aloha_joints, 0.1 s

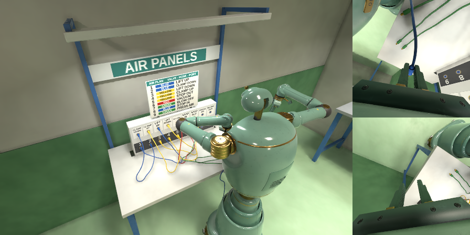R joints 94 105 -76 115 137 -110 6, 323 -498 277, 15 14 -98, -64 77 1, 31. L joints 92 18 -89 136 94 -94 83, 295 -39 221, 19 -39 -90, 90 43 1, 14. Torso joints 339. Base. Camera -475 731 1079, 76 -34 -55, -44 -90 -4
[1.611, 0.308, -1.547, 2.379, 1.645, -1.636, 1.454, 0.12, 1.634, 1.837, -1.320, 2.012, 2.395, -1.912, 0.113, 0.29, 0.339, 0.000, 0.000, 0.000]

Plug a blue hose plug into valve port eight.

[1.612, 0.308, -1.547, 2.379, 1.647, -1.636, 1.454, 0.00, 1.634, 1.837, -1.320, 2.012, 2.395, -1.912, 0.113, 0.29, 0.339, 0.000, 0.000, 0.000]
